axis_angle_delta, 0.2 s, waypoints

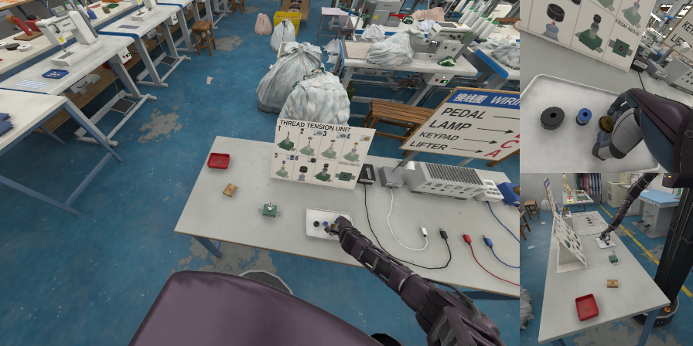R 467 -180 1, 6 22 -97, 97 -24 0, 18, tips 13 18 90, 14 61 91, 5 36 62, -8 34 56, -17 33 50. Base. Camera 117 25 781, 53 21 -82, 37 -93 0

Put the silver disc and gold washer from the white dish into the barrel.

position: -0.1 0.0 -0.1; rotation: -0.11 0.96 -0.26 0.1; gripper: 1.1; thumb: 0.1 0.5 0.0; index: 0.1 -0.5 0.0; middle: 0.0 0.1 -0.1; ring: 0.0 0.0 0.0; little: 0.0 0.0 0.0
base: 0.0 0.0 0.0
